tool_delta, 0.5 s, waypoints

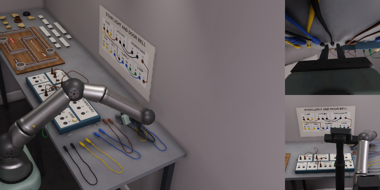R -17 1146 1366, -57 54 62, -74 0 -68, 26. Base. Camera 1168, 5 59 80, 100 -9 0

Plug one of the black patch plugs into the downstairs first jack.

R504500504500500500500 B500500500
